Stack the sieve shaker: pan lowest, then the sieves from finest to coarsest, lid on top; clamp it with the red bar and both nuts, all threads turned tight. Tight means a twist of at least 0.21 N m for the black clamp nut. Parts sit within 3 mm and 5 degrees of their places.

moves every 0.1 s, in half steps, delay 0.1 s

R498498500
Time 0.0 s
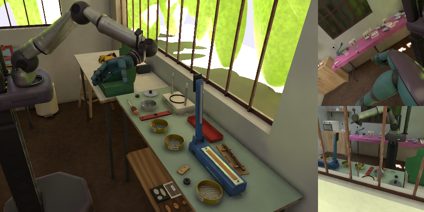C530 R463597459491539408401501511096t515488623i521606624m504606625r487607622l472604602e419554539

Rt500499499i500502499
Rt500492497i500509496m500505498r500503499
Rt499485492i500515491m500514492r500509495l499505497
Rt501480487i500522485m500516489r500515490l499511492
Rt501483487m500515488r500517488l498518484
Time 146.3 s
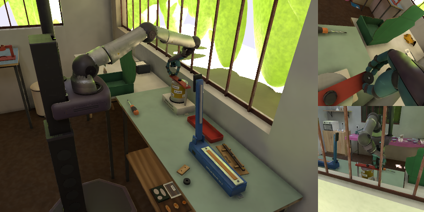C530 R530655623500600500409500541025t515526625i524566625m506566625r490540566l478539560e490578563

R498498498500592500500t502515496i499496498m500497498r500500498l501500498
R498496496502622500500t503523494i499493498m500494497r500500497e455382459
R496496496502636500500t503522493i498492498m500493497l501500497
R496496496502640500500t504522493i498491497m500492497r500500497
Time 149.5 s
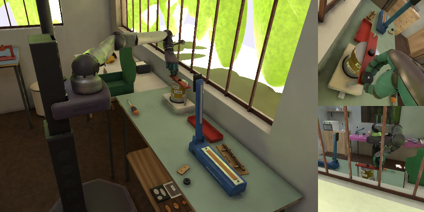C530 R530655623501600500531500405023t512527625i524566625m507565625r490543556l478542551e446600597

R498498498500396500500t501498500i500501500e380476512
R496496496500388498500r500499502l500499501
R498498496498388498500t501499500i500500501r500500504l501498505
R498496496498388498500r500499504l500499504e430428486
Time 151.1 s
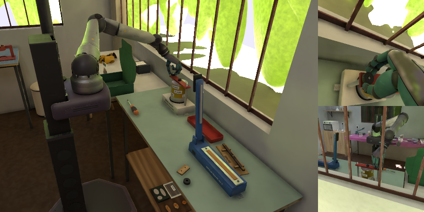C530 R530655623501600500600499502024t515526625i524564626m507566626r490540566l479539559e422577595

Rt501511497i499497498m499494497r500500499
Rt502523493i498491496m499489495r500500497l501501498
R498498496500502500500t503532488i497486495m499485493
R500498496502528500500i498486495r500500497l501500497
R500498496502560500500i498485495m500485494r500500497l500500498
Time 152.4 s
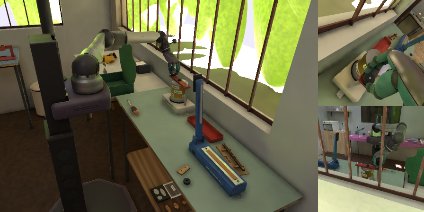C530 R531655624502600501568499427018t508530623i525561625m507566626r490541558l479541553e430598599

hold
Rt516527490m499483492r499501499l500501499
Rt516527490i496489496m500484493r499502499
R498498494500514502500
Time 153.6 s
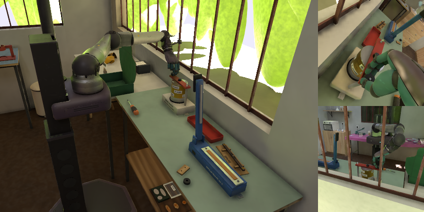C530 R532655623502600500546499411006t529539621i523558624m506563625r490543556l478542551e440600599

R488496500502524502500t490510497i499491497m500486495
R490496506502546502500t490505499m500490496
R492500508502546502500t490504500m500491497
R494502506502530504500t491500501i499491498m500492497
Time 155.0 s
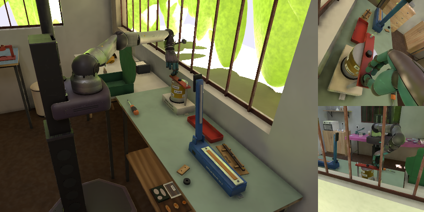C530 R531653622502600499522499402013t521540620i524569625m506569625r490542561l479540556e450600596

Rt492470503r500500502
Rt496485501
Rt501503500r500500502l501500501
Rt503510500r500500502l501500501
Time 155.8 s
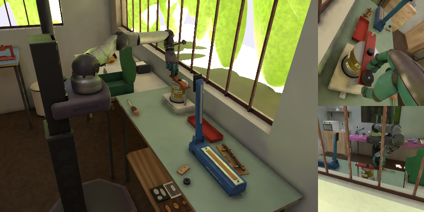C530 R531655623501600500523500403040t515519624i524574625m506575625r490540566l479540559e450600596

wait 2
R500498498500494500500t500501500m500499500
R500498498500482500500t501509499i499496500m500496499r500500499e478506507
R500498500500448500500t500504500i500496500m500496500r500501500
R500498498500412500500t500508499i500496499m500496499r500500499
R498496498500384498500t501517496i499491498m500491498r500500497l500500498e360476518
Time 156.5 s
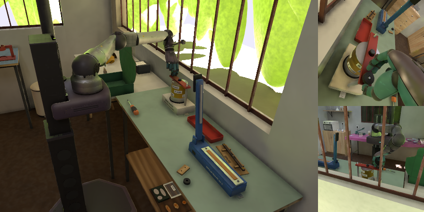C530 R531655623500600501532500405032t516524624i523571625m506571625r490540566l479540559e446600597

R498496496498370498500t500503500i500498500m500498500r500499500l500499500
R498496494498366496500t499494501i500502501m500502501r500500501e388440495
R500496492498372496500t497492501i501504501
R500498492498408496500t498494501l500500501
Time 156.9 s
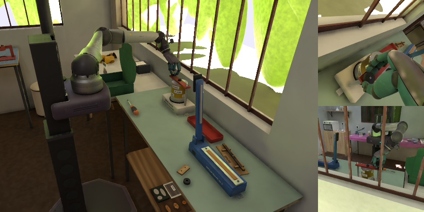C530 R531655624499600501585501447026t517527624i523568625m506569625r490540565l479539559e425594599

Rt500498500
Rt500501500
hold
Rt500501500
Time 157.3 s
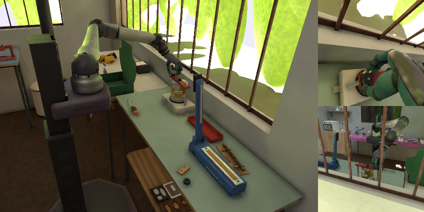C530 R531655623501600500599500484032t515523624i524570625m506570625r490540566l478539560e421584597

hold
Rt500510500i500489500m500489500
Rt501508498i499497499m500497499r500500499l501500499
Rt502518495i499493498m500493497r500500497l501501498
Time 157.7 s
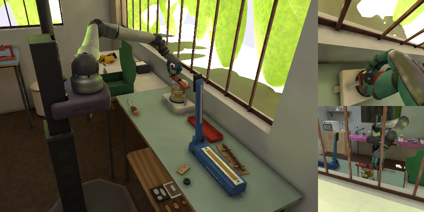C530 R531655623501600500599499484024t515526625i524565626m506566626r490540566l478539560e420584597

Rt503527490i498492496m500491495l501500497
R500496496502520500500t503528490i498489497m500488495r500500497l501500497
R502496498502558500500t503528490i498488497m499487495r500500497l501500498
R502496498502592500500r500500497l501500498e539586519
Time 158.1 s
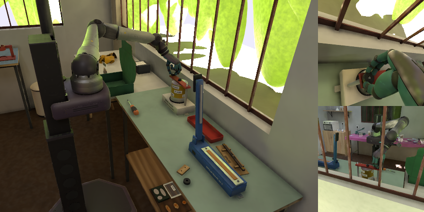C530 R530655623500600500598500480020t515529624i523564624m506566624r490540563l479539556e420585597

R502496496500614500500i499488496m499486495r500500497l500500498
R500496492500602498500t509528489r500500497l500500498
R500496490498568498500t512528490i498491497m500485494l500500498
R496496488498534500500m499483493r500501498l500501498
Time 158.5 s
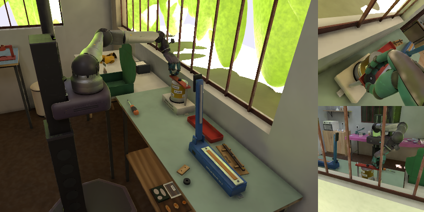C530 R531655624501600501573500431018t509530623i524560624m506567625r490540559l479539554e428597599

R496496488t512528489
hold
Rt512528489r499501499l500501499
R498498492500506500500
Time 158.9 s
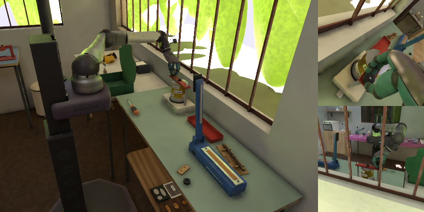C530 R531655624501600500567499426019t511530624i524562624m505566625r490541558l479540552e431598599

R498498492500526500500t511528489i498489496r500501499l500501499
R498498492500544500500
R500498492500544500500
Rt512528489r500501499
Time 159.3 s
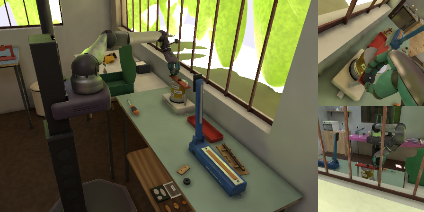C530 R531655624502600500559499420019t511530623i525562624m505566625r490541557l478541551e434599599

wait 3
Rt504521493i498494498m500488495
Rt501507498i499498499m500496498
Rt500499500i500501500m500501500
Rt500497500i500503500m500503500
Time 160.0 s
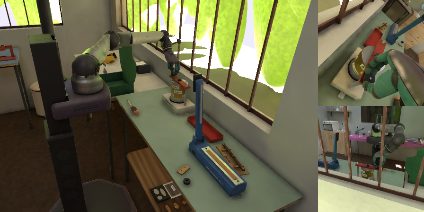C530 R531655624502600500550499413019t517530624i524561624m506567625r490542556l478541551e439600599

R496498494t500496500i500505500m500505500
Rt499491500i500511501m500509500r500500503l500500503
Rt498490500i500512501m500505500r500499504l500499503
Rt499494500i499507501r500498508l501498506
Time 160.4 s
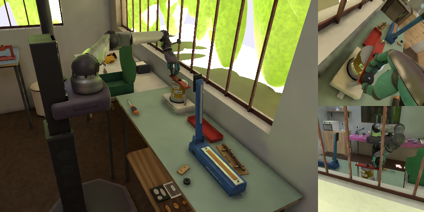C530 R531655623502600500549499413030t517524624i525567624m506572625r490542557l478541552e439600599

Rt499499500m501500500
Rl500500503
Rr500500502l500500502
Rr500500502l500500502
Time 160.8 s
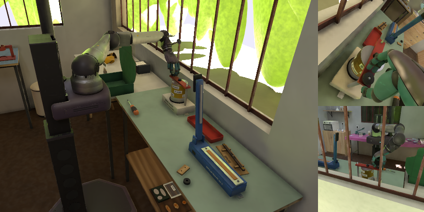C530 R531655623501600500549499413040t515519624i524574625m506575625r490540564l479540557e439600599

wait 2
R498476494
R498458488
R493444468502496500500e472472501
R488450444502490498500e446474504
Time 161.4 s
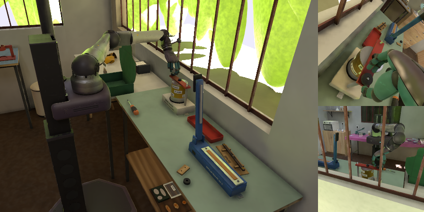C530 R531652623502600500549499413040t515519624i524574625m507575625r490540566l479539559e438598599

R479464413504484496500e412470503
R473480385504478494500e394470499
R470492365504476494500e392468493
R470500357504474494500e404468489
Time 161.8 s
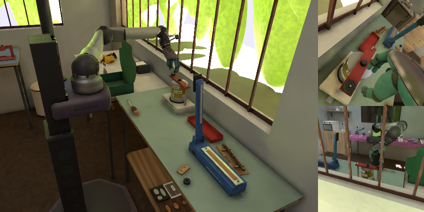C530 R528646612503600502555500417040t515519624i524574625m507575625r490540566l479539559e427593599

R472504355504474494500
R472506353504474494500
R474506353504476494500
R474504353502476496500
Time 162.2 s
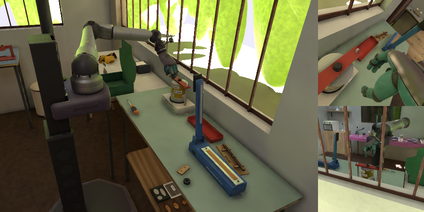C530 R524646589506600506567501426040t515519624i524574625m507575625r490540566l479539559e412586596

R478502353502478496500e491420468
R480500355502478498500e511404462
R484496354500478498500
R488492354500478498500
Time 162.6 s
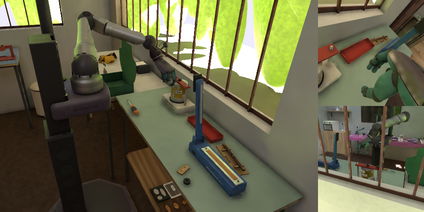C530 R521647568507599508576500435040t515519624i524574625m507575625r490540566l479539559e410572591

R492488354498478500500
R496486354498478500500
R502480356496478502500
R506478358494480502500
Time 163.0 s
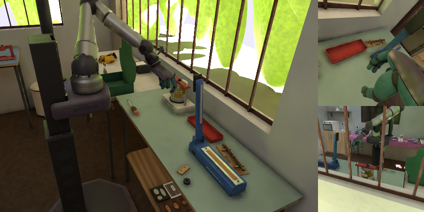C530 R519645542506599510584500446040t515519624i524574625m507575625r490540566l479539559e421548577

R510474358492480502500
R512476360492480502500
R516478367492480502500e549442344
R518482375492480502500e540462369
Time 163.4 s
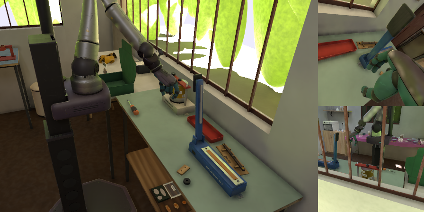C530 R520642519503600507590500456040t515519624i524574625m507575625r490540566l479539559e435528548

R519486385492482502500e535478397
R517490397492482502500e533488415
R517494401494482502500e536496435
R519500397494480502500e550504446
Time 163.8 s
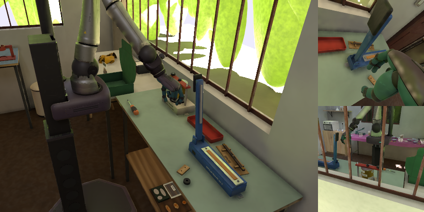C530 R523639499501600503594500466040t515519624i524574625m507575625r490540566l479539559e441523529

R523508387494476500500e569512454
R526522377494472500500e591522453
R528534371494468500500e606534445
R528546369494464500500e620548434
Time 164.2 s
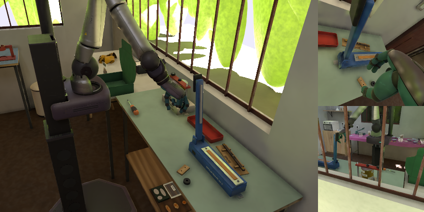C530 R527641482499600500598501479040t515519624i524574625m507575625r490540566l479539559e452524521

R528558371496462500500
R526568377498462498500
R524576381500460498500
R523584387500460498500
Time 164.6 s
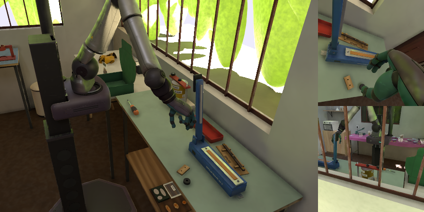C530 R532649461499600498600501499040t515519624i524574625m507575625r490540566l479539559e472533509

R523590391502460500500
R521598401502460500500
R521604409502460500500e565620394
R520608423502462500500e553622402
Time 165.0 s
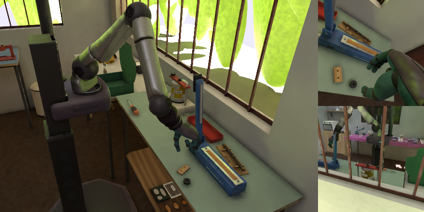C530 R537664443499600498597501522040t515519624i524574625m507575625r490540566l479539559e487550491

R518606439502466500500e542618417
R513590468502474500500e528594439
R508568490500484498500
R502540502500492498500
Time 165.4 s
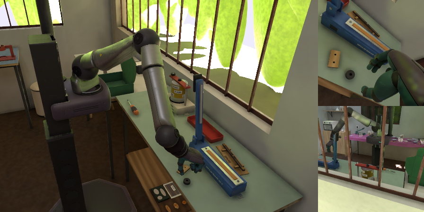C530 R540680432499600500592501540040t515519624i524574625m507575625r490540566l479539559e495569477

hold
R498504502
hold
hold
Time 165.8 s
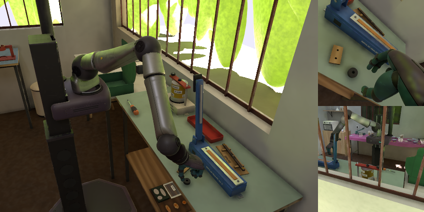C530 R541687432500600500589500545040t515519624i524574625m507575625r490540566l479539559e496573475

hold
hold
R498498504
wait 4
R496514516
